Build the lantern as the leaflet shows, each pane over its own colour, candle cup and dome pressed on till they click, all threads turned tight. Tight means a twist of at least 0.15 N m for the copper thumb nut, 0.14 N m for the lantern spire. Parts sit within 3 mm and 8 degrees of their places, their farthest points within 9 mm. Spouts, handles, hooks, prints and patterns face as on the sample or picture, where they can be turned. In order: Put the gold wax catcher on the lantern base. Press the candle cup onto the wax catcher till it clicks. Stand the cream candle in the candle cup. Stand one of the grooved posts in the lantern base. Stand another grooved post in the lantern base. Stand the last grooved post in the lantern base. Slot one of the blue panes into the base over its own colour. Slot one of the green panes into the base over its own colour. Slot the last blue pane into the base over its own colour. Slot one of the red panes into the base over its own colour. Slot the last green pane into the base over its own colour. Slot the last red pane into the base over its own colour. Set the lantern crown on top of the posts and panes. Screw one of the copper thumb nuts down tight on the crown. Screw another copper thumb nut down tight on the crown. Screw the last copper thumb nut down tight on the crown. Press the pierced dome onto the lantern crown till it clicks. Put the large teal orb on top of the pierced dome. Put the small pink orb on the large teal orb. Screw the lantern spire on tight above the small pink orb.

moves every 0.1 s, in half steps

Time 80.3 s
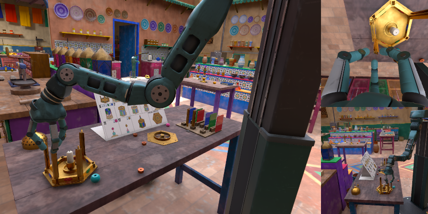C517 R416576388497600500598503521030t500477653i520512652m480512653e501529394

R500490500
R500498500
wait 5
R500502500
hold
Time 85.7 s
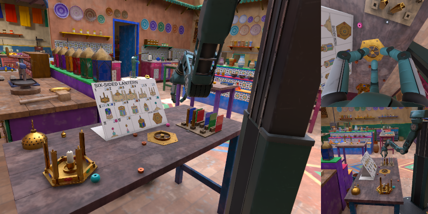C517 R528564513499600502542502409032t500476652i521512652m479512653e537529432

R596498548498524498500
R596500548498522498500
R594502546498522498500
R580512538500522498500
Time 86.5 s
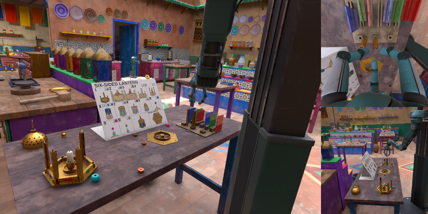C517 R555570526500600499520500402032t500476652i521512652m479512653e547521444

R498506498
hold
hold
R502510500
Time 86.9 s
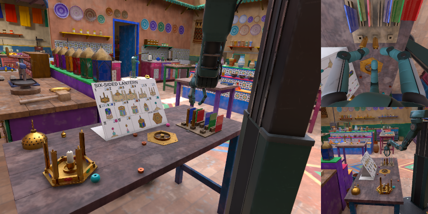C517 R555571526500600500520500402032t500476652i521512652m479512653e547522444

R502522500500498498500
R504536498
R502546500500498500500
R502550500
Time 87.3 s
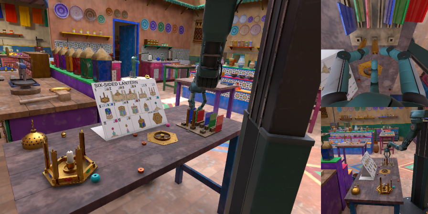C517 R556579525500600499521499402032t500476652i521512652m479512653e547522443

R500548500
R500544500
R500538500
R500528500
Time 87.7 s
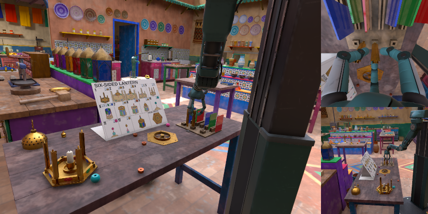C517 R556588525500600499521499402032t500476652i521512652m479512653e548522444

R500520498
hold
R500502500
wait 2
Rt500505500i496498500m505497500
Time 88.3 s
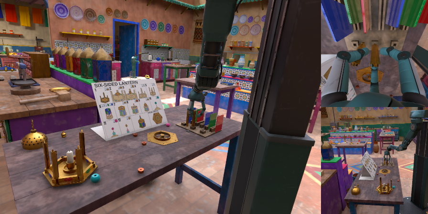C517 R556590525500600500521500402032t500476652i521512652m479512653e548521444

hold
Rt500505500i496498500m505497500
Rt500505500i496498500m505497500
Rt500505500i496498500m505497500
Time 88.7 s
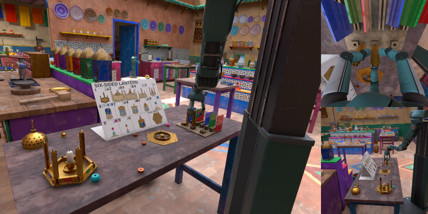C517 R556590525500600500521500402021t500482653i517510652m484509653e548522444

Rt500505500i496498500m505497500
Rt500505500i496498500m505497499
Rt500505500i496498500m505497499
Rt500500499i495497500m501499499
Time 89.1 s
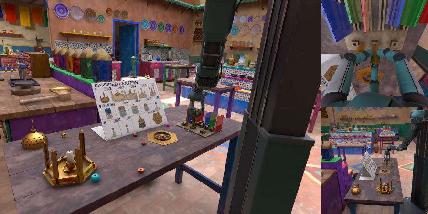C517 R556590525500600500521500402011t500487653i513508653m489507653e548522444

Rt500505497i494496497m508496496
Rt500515491i482490488m519489487
Rt500523487i475485480m528484479
Rt500518491i480489486m523486484
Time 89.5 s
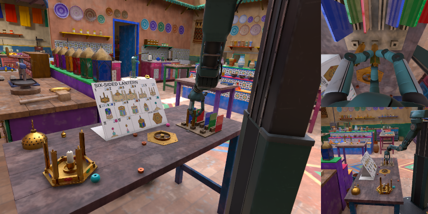C517 R556590525500600500521500402006t500489651i510506651m490506652e548522444

Rm524486483
Rt500516491
Rt500517490i480489486m525485482
Rt500518489m525485481
Ri479488485m526484481
Rm526484480
Rt500519488i478488484m527484479
R500498500i477488483m528483478
Ri477488483m528483478
Rt500520488i476487483m529483478
Ri476487482m529482476
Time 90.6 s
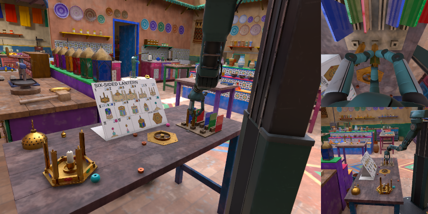C517 R556590525500600500521500402005t500490651i509505651m490506652e548521444

R500496500t499521487i475487481m530482476
R500486500i475487481m530481475
R500474498t499522486i474487480m531481474
R496460498500496500500t499522486i474487480m530481475
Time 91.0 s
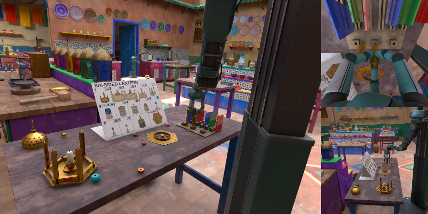C517 R555586525500600500521500402005t500490651i509505651m490506652e547522444

R488450499500490500500t499522486i474487480m530481475
R454450494500484500500t499522486i474487481m530481475
R421456490500478500500t499522486i474487481m530481475
R401460488500474500500t499522486i474487481m530481475
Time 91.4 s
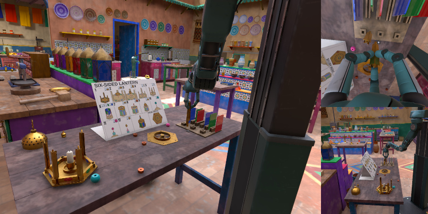C517 R544576524500600500534500406005t500490651i509505651m490506652e544523442

R395460489500472500500t499522486i474487480m530481474
R395462485498472500500t499522486i474488480m530481474
R397462481498474500500t499522486i474488481m530481474
R397464479500474500500t499522486i474488481m530481474
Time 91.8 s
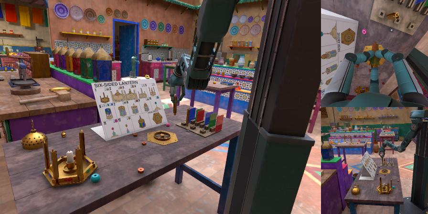C517 R522568521501600500552500415005t500490651i509505651m490506652e536524441

R397466475500474500500t499522486i474488481m530480474
R396470469498474502500t499522486i474488481m530480474
R398472467498474502500t499522486i474488481m530480474
R398476463500472500500t499522486i474488481m530480474
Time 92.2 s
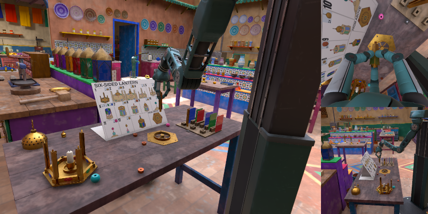C517 R500562514501600500568499426005t500490651i509505651m490506652e528524440

R400478458500472500500t499522486i474488481m530480474
R400480452498474502500t499522486i474489481m530480474
R402484448498474502500t499522486i474489481m530480474
R403486444500474500500t499522486i475489482m530480474
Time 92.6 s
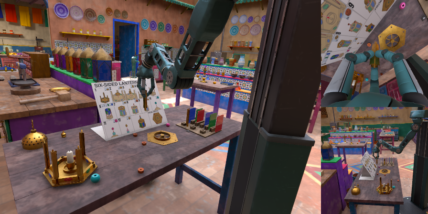C517 R479558504501600500581499442005t500490651i509505651m490506652e520523438

R405490442500474500500t499522486i475489482m530480474
R407494438498474502500t498522486i475489482m530480474
R411496436498472502500t498522486i475489482m530480474
R413500432498472500500t498522486i475489482m530480473
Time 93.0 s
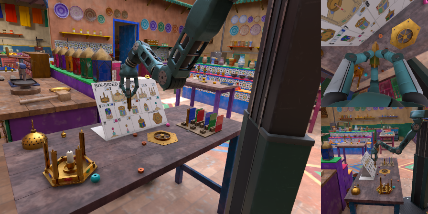C517 R459557491501600500591499459005t500490651i509505651m490506652e512523434

R415504428500474500500t498522486i475489482m530480473
R418506424500474500500t498522486i475489482m530480473
R422510421500474502500t498522486i475490482m530480473
R424512419498474502500t498522486i475490482m530480473
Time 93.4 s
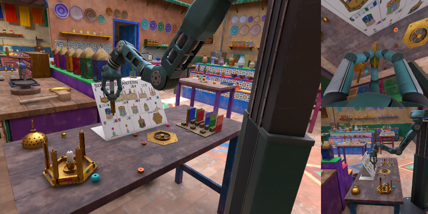C517 R442559474501600500597499477005t500490651i509505651m490506652e504523429

R430516417498474500500t498522486i475490482m530480473
R432518415500474500500t498522486i475490483m530480473
R436522413500474502500t498522486i475490483m530480473
R438526409498472502500t498522486i475490483m530480473
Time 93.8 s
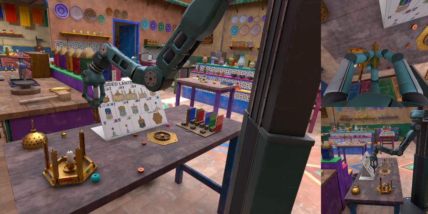C517 R427563456501600500600499497005t500490651i509505651m490506652e499523422

R444528408498472500500t498522486i475490483m530479473
R446528408498474500500t498522486i475490483m530479473
R450532406498474502500t498521486i476490483m531479473
R454534406500474502500t498521486i476491483m531479473
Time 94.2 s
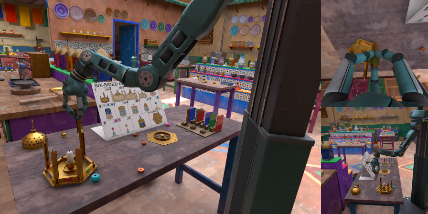C517 R416570436501600499599499517005t500490651i509505651m490506652e493522415

R458536406500474502500t498521487i476491484m531479473
R462536414498474502500t498521487i476491484m531479473
R467536429498478500500t498521487i476491484m531479473
R480536459500484500500t498521487i476491484m531479473
